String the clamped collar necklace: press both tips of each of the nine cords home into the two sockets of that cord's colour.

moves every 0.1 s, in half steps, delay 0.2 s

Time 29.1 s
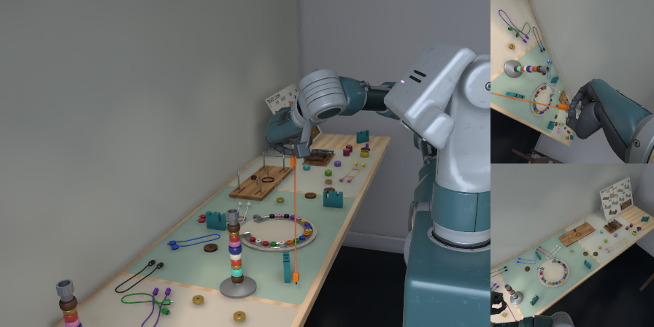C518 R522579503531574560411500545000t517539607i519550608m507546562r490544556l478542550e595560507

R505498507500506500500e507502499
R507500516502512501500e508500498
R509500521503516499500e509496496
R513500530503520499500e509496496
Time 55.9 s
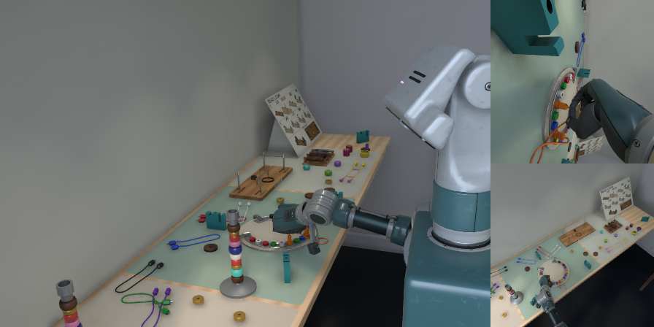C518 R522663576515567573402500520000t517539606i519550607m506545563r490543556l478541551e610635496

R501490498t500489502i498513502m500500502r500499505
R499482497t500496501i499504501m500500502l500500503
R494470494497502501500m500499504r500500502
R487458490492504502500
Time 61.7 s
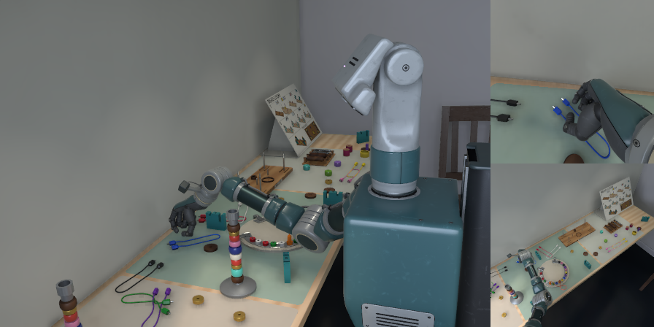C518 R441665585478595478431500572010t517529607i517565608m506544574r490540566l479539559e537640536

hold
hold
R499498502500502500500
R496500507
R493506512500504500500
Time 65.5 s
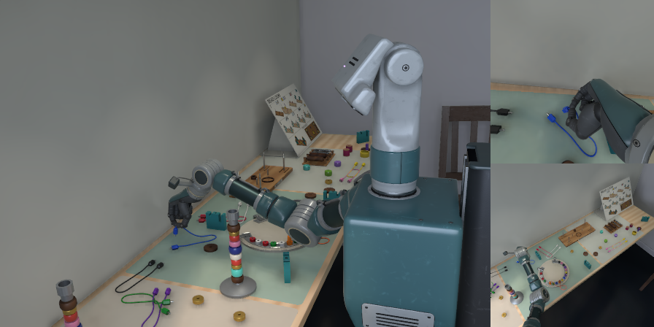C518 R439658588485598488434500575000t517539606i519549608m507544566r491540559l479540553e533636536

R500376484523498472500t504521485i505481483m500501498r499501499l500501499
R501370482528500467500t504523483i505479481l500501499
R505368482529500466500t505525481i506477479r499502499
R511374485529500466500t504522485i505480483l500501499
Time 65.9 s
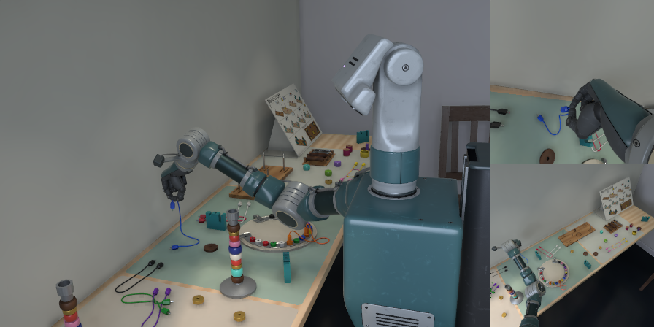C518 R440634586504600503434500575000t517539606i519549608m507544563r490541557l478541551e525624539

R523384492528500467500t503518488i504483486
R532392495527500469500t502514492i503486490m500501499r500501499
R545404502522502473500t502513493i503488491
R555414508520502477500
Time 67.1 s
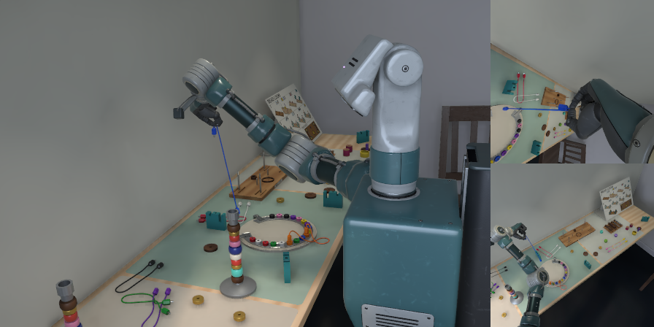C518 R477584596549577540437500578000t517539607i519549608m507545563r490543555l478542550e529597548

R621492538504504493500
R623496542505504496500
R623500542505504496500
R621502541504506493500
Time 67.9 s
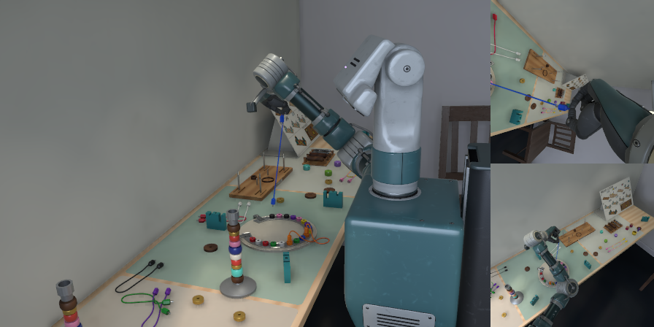C518 R527583615558570541442500582000t517539607i519549608m507545563r490543555l478542550e570599558

R574504523504504498500t502514492i503487490
R563502519t502513492
R549504514501502498500
R541502512t502514491i503486489
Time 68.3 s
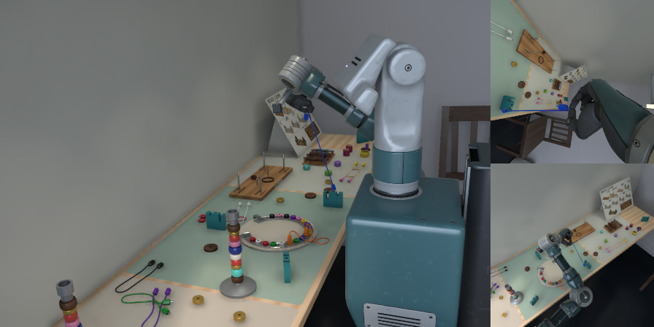C518 R544584621561568541444500583000t517539607i520549608m507545563r490543555l478542550e592591554

R527502509501500498500t502514492i503487490
R519500504t502513492
R509500500
hold
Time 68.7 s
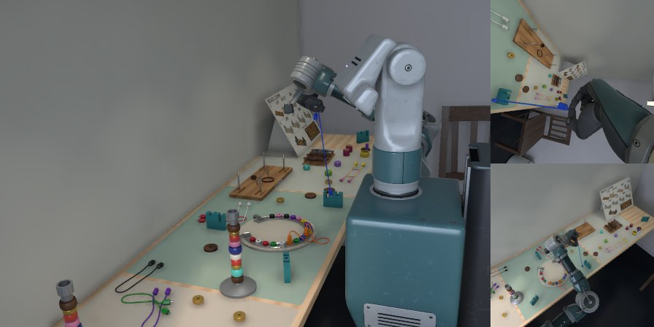C518 R552585624562567541445500583000t517539607i519549608m507545563r490543555l478542550e602583550

hold
hold
hold
hold
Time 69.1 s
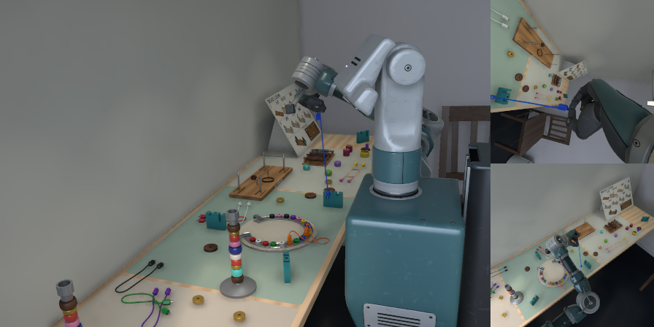C518 R553585625562567541445500583000t517539607i519549608m507545563r490543555l478542550e604582550

R500498496
hold
hold
hold
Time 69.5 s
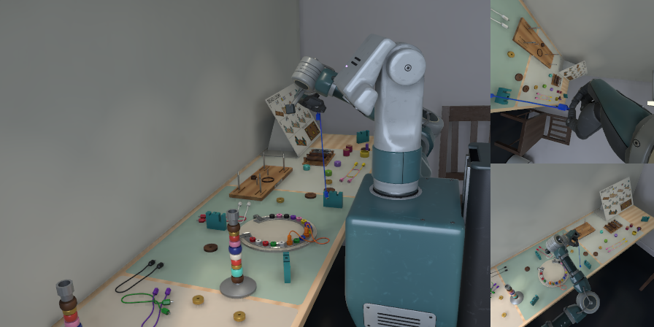C518 R553585624562567541445500583000t517539607i519549608m507545563r490543555l478542550e604582550

hold
hold
hold
hold
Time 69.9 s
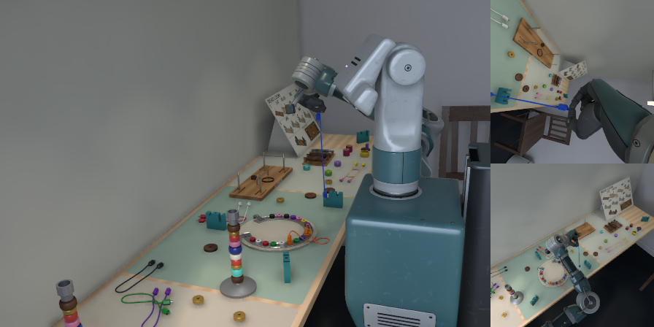C518 R553585624562567541445500583000t517539607i519549608m507545563r490543555l478542550e604582550

hold
hold
hold
hold
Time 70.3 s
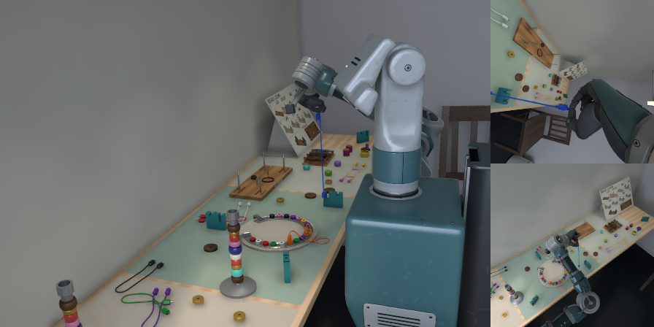C518 R553585624562567541445500583000t517539607i519549608m507545563r490543555l478542550e604582550

hold
hold
hold
hold
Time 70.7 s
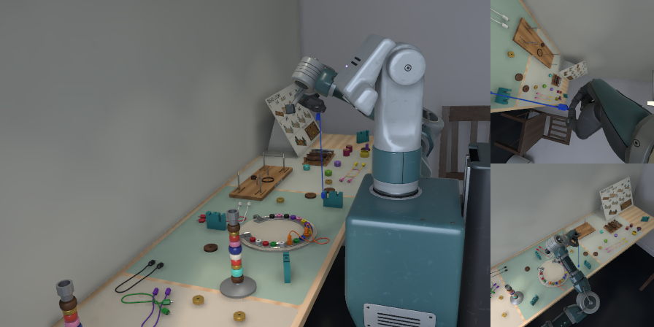C518 R553585624562567541445500583000t517539607i519549608m507545563r490543555l478542550e604582550

hold
hold
hold
hold
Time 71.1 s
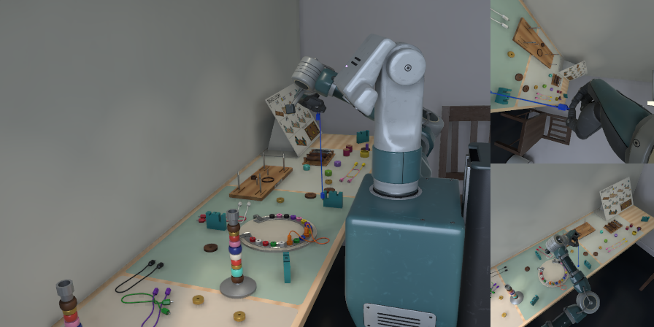C518 R553585624562567541445500583000t517539607i519549608m507545563r490543555l478542550e604582550

hold
hold
hold
R500508496
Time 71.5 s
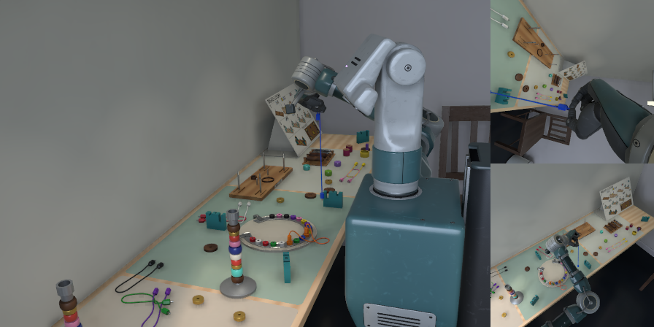C518 R553585624562567541445500583000t517539607i519549608m507545563r490543555l478542550e604582550

R501520494
R504538493
R505550491502500501500
R508558486
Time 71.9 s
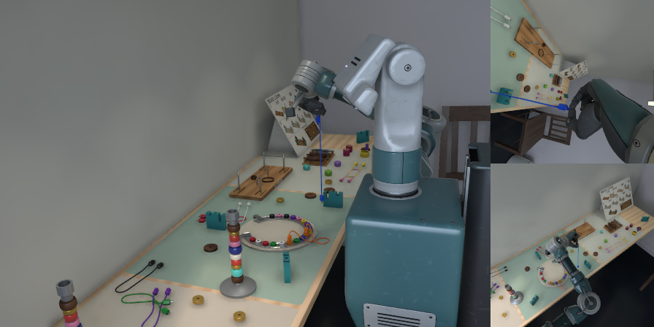C518 R553588624562567541445500583000t517539607i519549608m507545563r490543555l478542550e605581549

R513560477
R521552466t502514491i503486489
R526542457
R532526447t503517489i504484487r500500501
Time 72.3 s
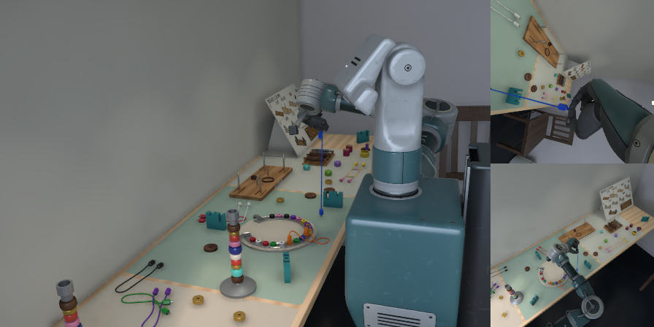C518 R555600621562567542445499583000t517539607i519549608m507545563r490543555l478542550e611577545

R536516440t502514491i503486489
R541508436t503517489i504484487
R542504434t503519487i504482485
R543502432t504521485i505481483
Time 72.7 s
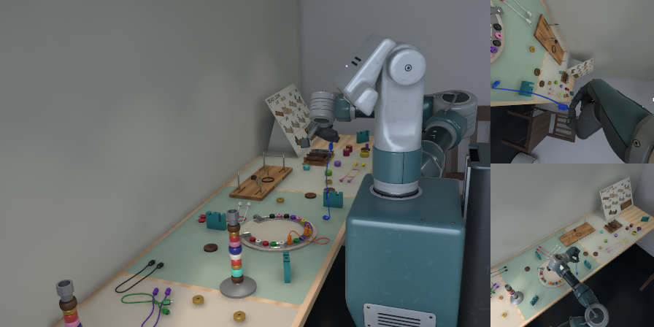C518 R562606610562567542445499583000t517539607i519549608m507545563r490543556l478542550e620571537

R541504431t504524483i505479481
R539512435t505525480i506477478
R535520442
R529534450t504522484i505480482r500500499
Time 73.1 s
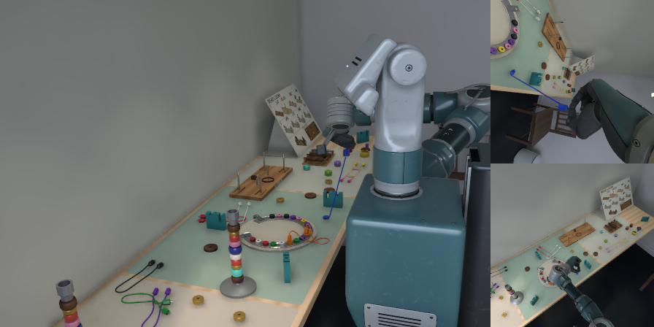C518 R571607597562567542445499583000t517539606i520549608m507545563r490543556l478542550e630566525

R518548455t503518488i504483486m500501499
R499564461t502514491i503486489r500501499
R479574468t502513492i503487490
R457582474
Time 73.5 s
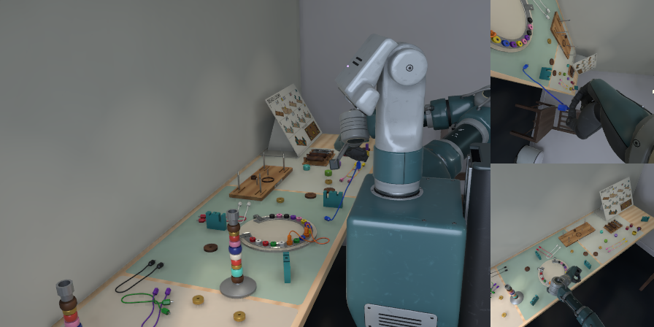C518 R577615587562567541445499583000t517539607i519549608m507545562r490543555l478542550e636565516

R440584475m500499501
R422584475
R411582475t503516490i504485488
R406578479t502515491i503486489
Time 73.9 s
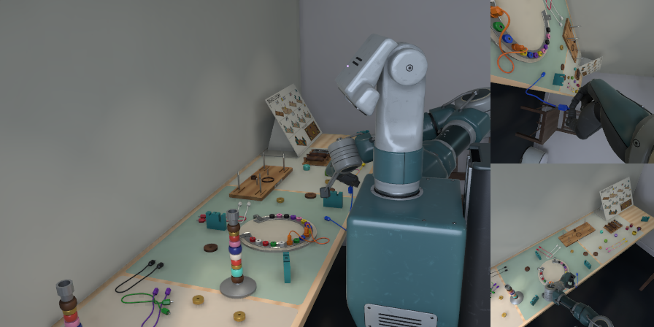C518 R568632581562567541445499583000t517539607i519549608m507545562r490544555l478542550e630568526

R408572487t502514492i503487490
R414562497t502513492
R423554507
R437540515
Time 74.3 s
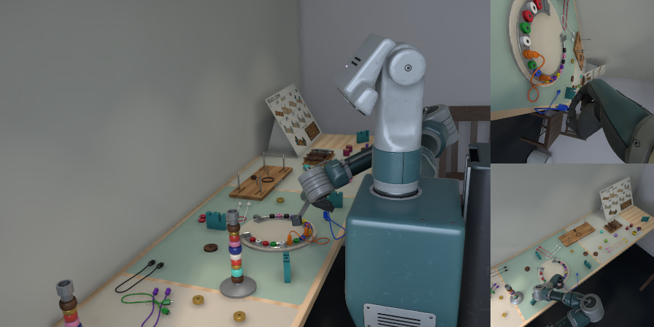C518 R549648578562567541445499583000t517539607i520549608m507545563r490544555l478542550e611581545

R451528518
R465518517r500499500
R477510517
R488504509
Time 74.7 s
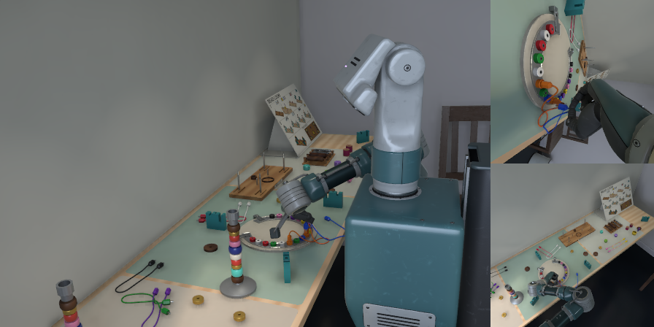C518 R537656581562567541445500583000t517539607i520549608m507545563r490544555l478542550e598592553

R495500504
hold
hold
hold
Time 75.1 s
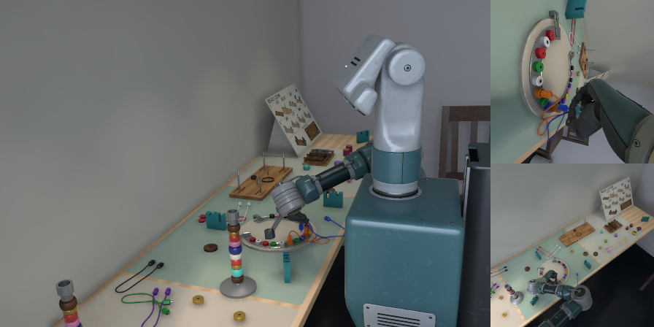C518 R534657583562567542445499583000t517539607i520549608m507545563r490543555l478542550e595594554

hold
hold
hold
hold
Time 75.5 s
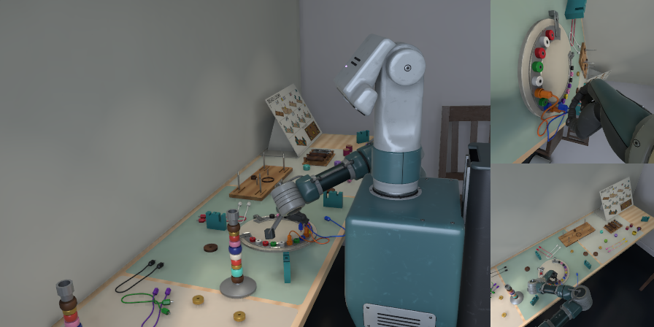C518 R534657583562567542445499583000t517539607i520549608m507545563r490543555l478542550e595594554

hold
R503500495498500499500
R503502490
R504504489
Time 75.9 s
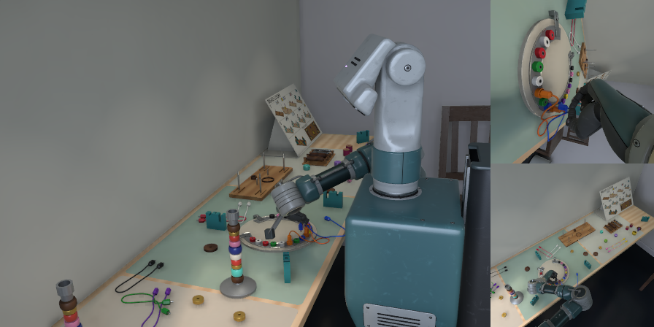C518 R534657583562567542445499583000t517539607i520549608m507545563r490543555l478542550e595594554

R504504489
R502506492
R502506497
R501508498
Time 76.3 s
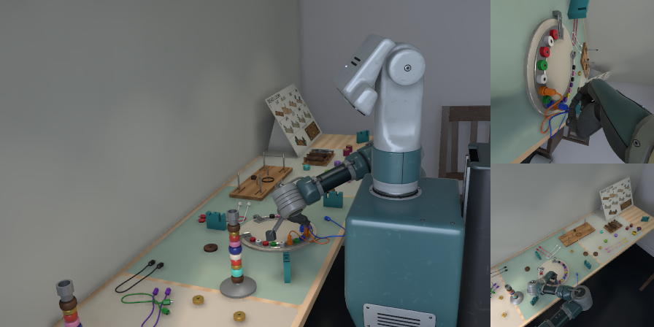C518 R535658582562567541445500583000t517539607i520549608m507545563r490543555l478542550e595594554

R501506498
R501506498
R503506499
R504510498
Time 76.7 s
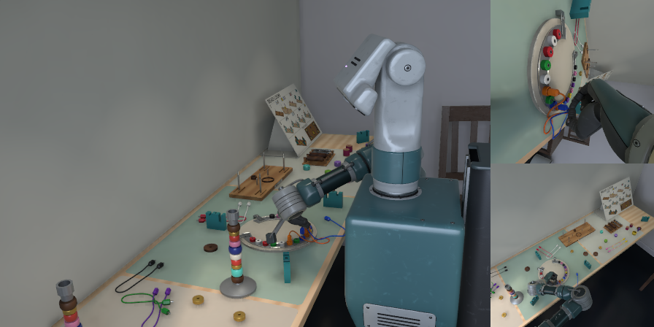C518 R535660582562567541445500583000t517539607i520549608m507545563r490543555l478542550e594594554

R504512498
R503512499
R503512499t503516490i504485488
Rt503518488i504483486
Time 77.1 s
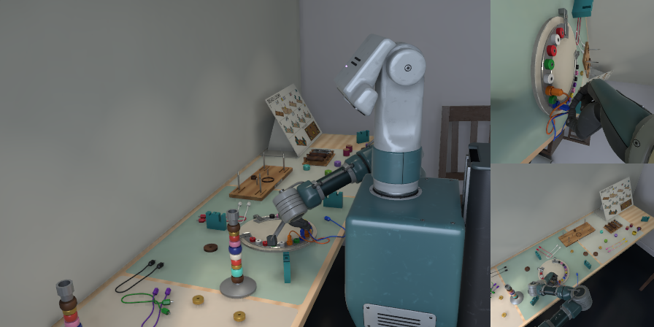C518 R536662582562567541445500583000t517538606i519549608m507545563r490543555l478542550e594595554

Rt504521486i505481484
Rt504523484i505480482
Rt505525482i506478479
Rt505526481i506477478
R500514496
R502520497
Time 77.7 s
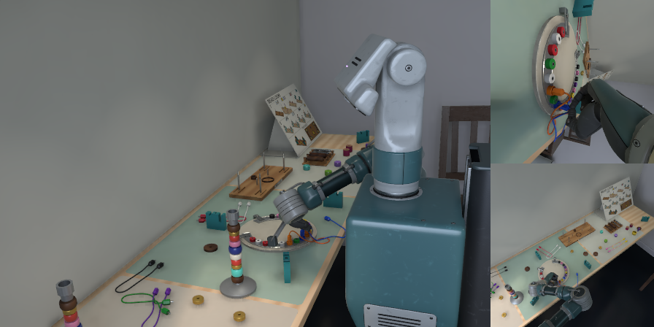C518 R536662582562567541445500583000t517539606i519549608m507545563r490543555l478542550e594595554

R502522497
R502520497
R501518494
hold
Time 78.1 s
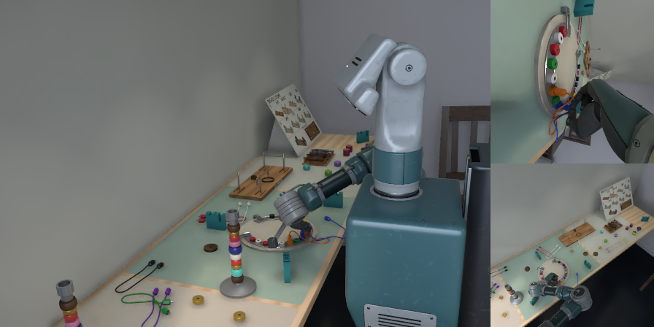C518 R536664582562567541445499583000t517539606i519549608m507545563r490543555l478542550e594595554

R499510493
R497500494i506477479
R497492494
R498486495
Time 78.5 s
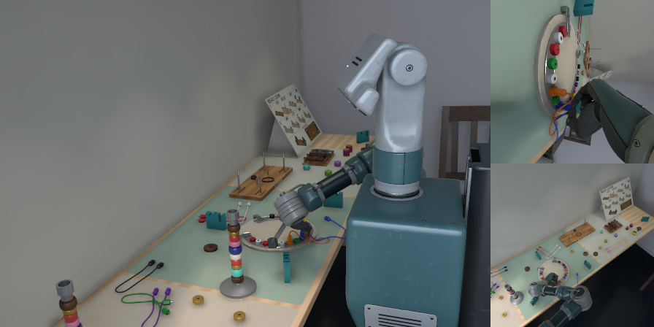C518 R536664582562567541445499584000t517539606i519549608m507545563r490543555l478542550e594595554

R500486496
Rt504522484i505480482r500501500
Rt503518488i504483486m500501499r499501499
Rt503519487i504482485
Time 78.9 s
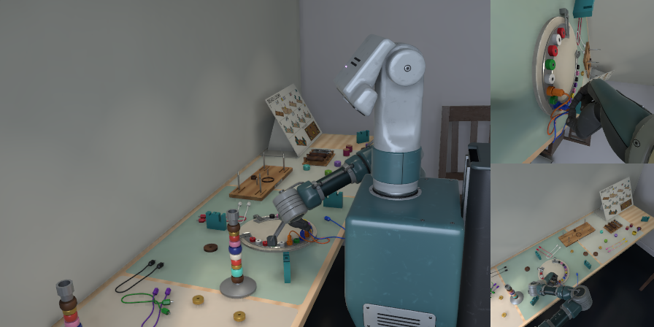C518 R535662582562567541445501583000t517539606i519549608m507545563r490543555l478542550e594595554

Rt504521485i505480483
Rt504522484i505480482m500500501r500500501
R499498497t502516490i503487488m500500502r500498502l500499501
Rt501502496i500503496m500499505r500499503l501499503
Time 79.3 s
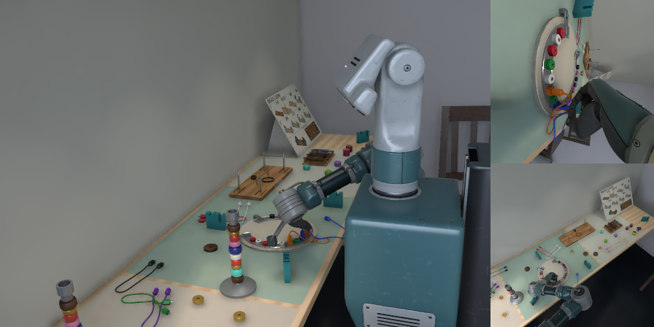C518 R536662582562567541445500583000t517539607i519549608m507546562r489544555l478542550e594595554

R500498496t500492501i498514499m500498510r500498508l501498505
R502496497t500490500i498515500m500499506r500499506l501498508
R502488497t500489502i498513502r500499503
R501480498t500495500i499504501m499500502r500500502
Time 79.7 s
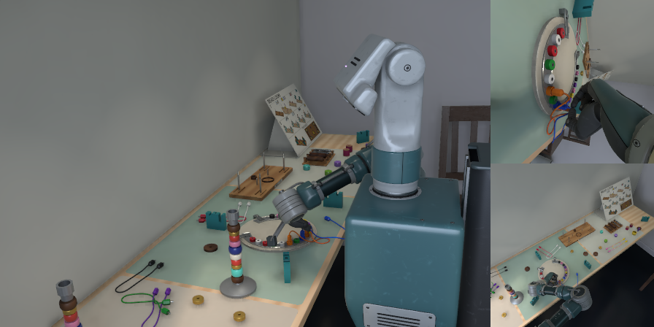C518 R535662582562567541445500583000t517536606i519558606m507544570r490541561l478540554e594595554

R503474502497506505500t500499500m499499504r500500502
R508474507495514509500
R514472512492522514500i500499500m500500502r500500502
R520476518489530519500
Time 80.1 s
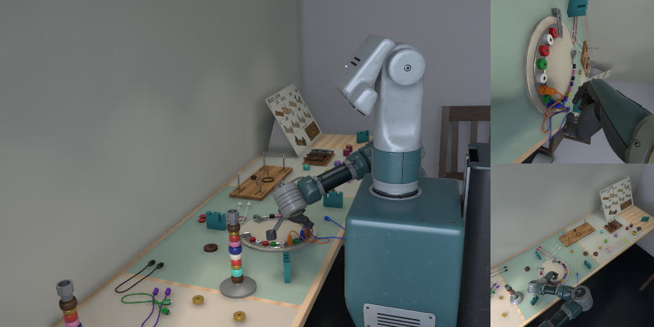C518 R536658582562569538447500585010t517529607i517565608m506543573r490541564l478539559e595593553

R526484524490540526500r500499501
R528494527488546533500
R529500530491550536500
R532502532494552538500
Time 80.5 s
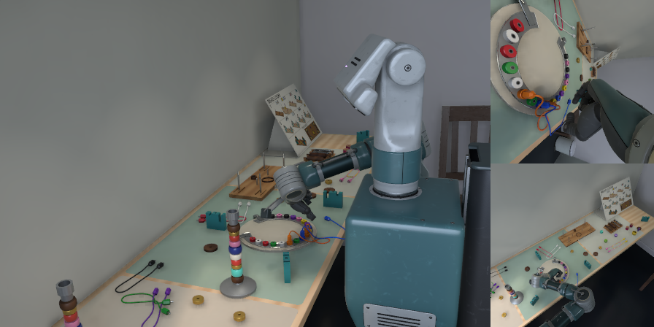C518 R540655586557580519469500595010t517529607i517565608m506543574r490540566l479539559e599590552

R532504532499552538500e530490487
R532504529502552538500
R532504529506552538500
R532504529509552537500
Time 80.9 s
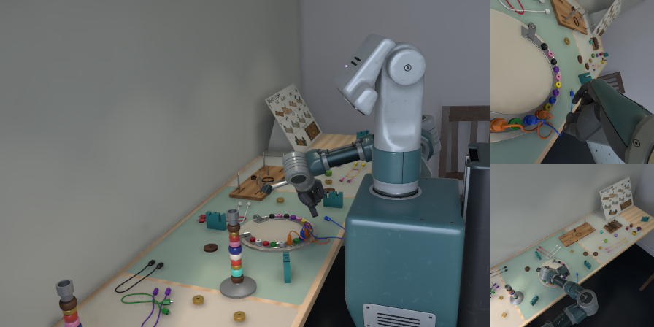C518 R545656592536593498506500600010t517529607i517565608m506543574r490540566l479539559e604587550

R532502529512550536500
R530504528514550536500
R530504528520552534500
R530506528522552531500
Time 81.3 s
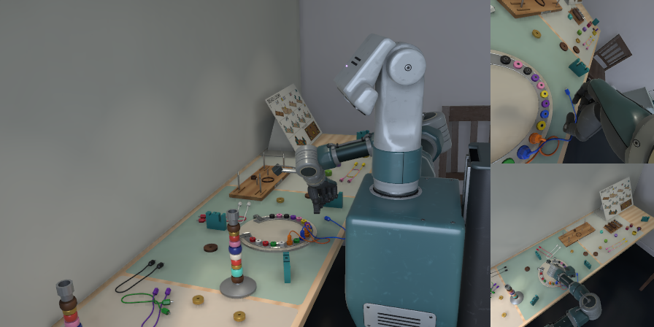C518 R550658599509599495542500591010t517529607i517565608m506543574r490540566l479539559e609585547

R526512526524548527500
R523518524521544523500
R520520518520536518500
R515522513515528513500
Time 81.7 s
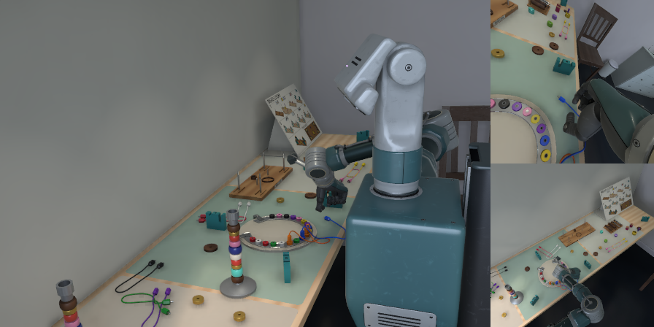C518 R555660605488599512571500571010t517529607i517565608m506543574r490540566l479539559e612584545

R509520508511520509500
R506520506507512504500
R502512501
R501506498502502501500
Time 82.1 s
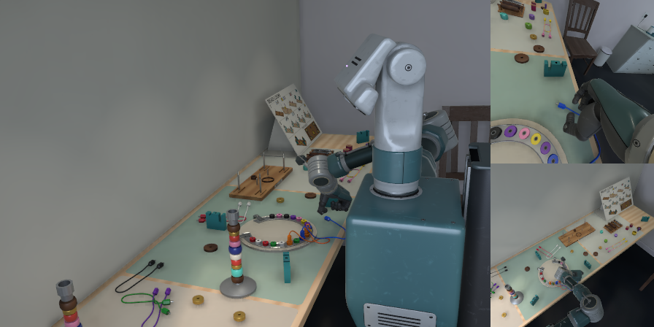C518 R558664609483596524583501556010t517529607i517565608m506543574r490540566l479539559e611584546

hold
hold
hold
R504500500501496498500
R508502502501494498500
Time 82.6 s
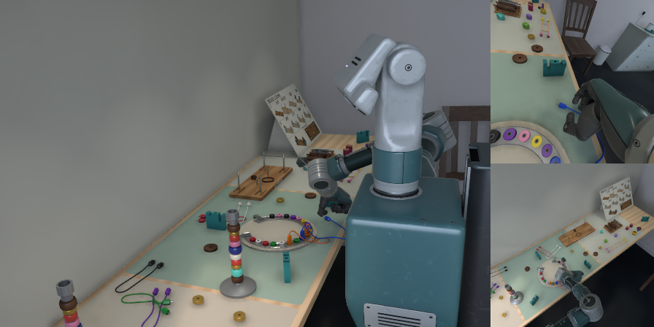C518 R558666609483595525584500555010t517529607i517565608m506543574r490540566l479539559e610585546

R511506504501492498500
R513512505502492501500
R511518504502492501500
R508524502500494500500
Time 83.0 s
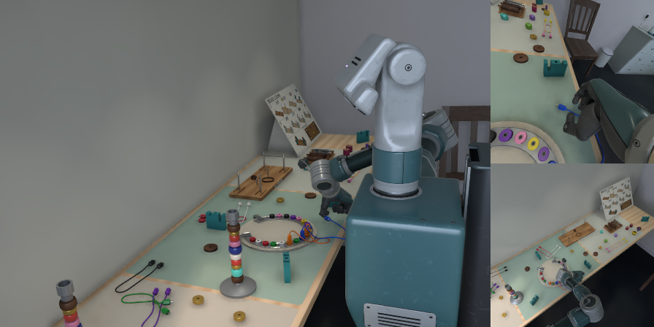C518 R560667610483595525581499559010t517529607i517565608m506543574r490540566l479539559e611584546

R502526501
R498528499
R499522497
R501516498
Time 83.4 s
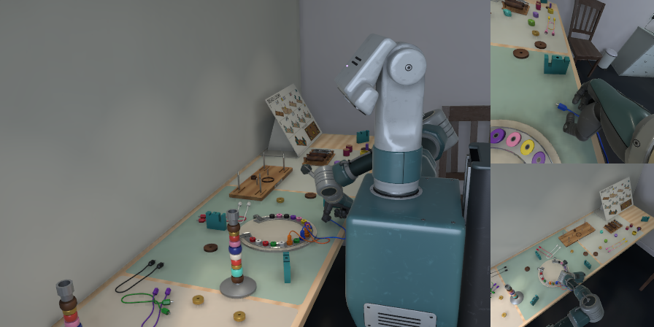C518 R561672611481595524579500561010t517529607i517565608m506543574r490540566l479539559e611584546

hold
hold
Rt500503500i500497500
R499500497t500505500i501495500
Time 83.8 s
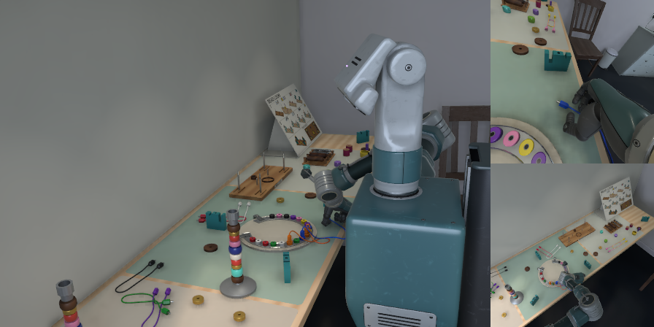C518 R561675611481595525579500561010t517529606i517565608m506543574r490540566l479539559e609585547

R499500497499500502500
Ri501495500
Ri500495500
Rt500501500i500495500
Rt500502500i500495500
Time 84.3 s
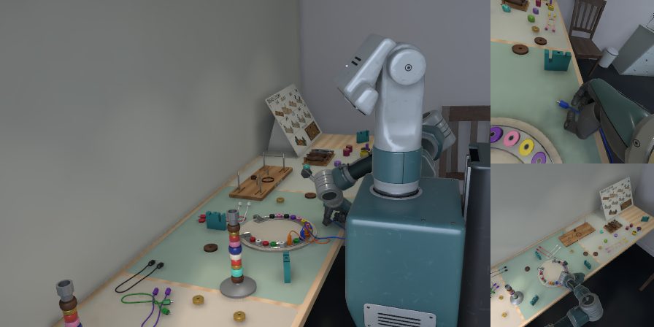C518 R561675611481595524579501561003t518533606i519560608m506543574r490540566l479539559e610585547

Rt500503500i501495500
Rt500503500i501495500
Rt500503500
Rt500503500i500496499
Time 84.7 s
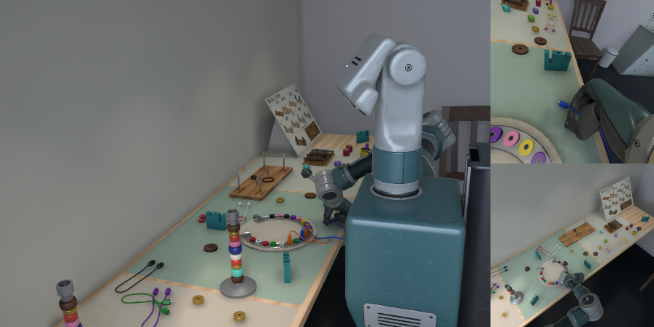C518 R561675611481595524579501561000t518536606i519554608m506543574r490540566l479539559e610585547

Rt500504500i500495499
Rt500504500
Rt500500499i500499499
Rt501511493i502490492m500500498r500500499l500500499
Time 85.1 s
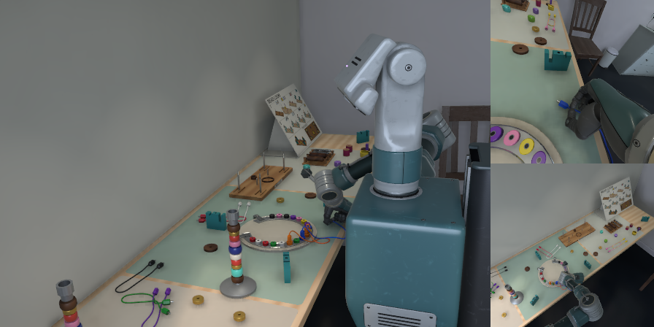C518 R561675611481595524579501561000t518537607i519551608m506543574r490540566l479539559e610585547

R501500498t503521486i505482484m500500497r500500497l501500497
R501490498499500497500t504526481i506478480m500500497
R501476498498500496500m500500497r500500497l501501497e506504497
R501464498494498494500t503520486i504481485m500500497r500500497
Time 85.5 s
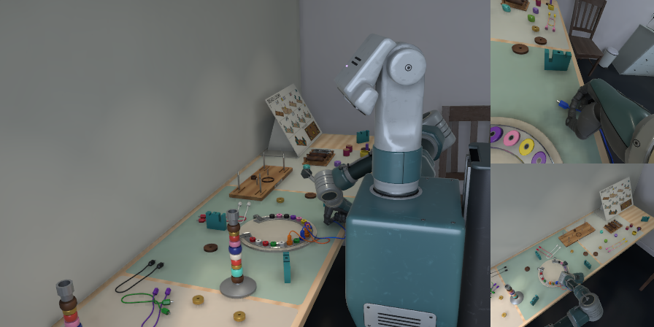C518 R561675611481595524579501561000t518539605i520549607m506543572r490540565l479539558e610585547

R501458498491494492500t502516490i503484489m500500497l500500498
R500454496485488489500t502512493i503488492m500500497r500500497l500500498
R497454494481482485500t501512493i502488492m500500497l500500498
R494460490478472478500m500500497r500501497l500501498
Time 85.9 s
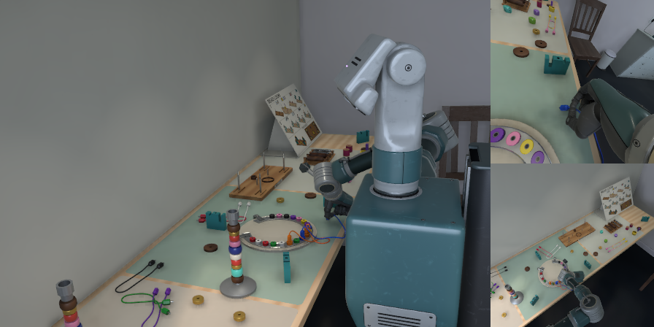C518 R561669611484597520578500563000t518540606i520549607m506543569r490540561l479540555e612585546

R492468486476464473500m500500497l500501498
R489476482477458468500r500501498l500501498
R487482479478454467500m500501498r500501498
R484486475479452463500l500501499
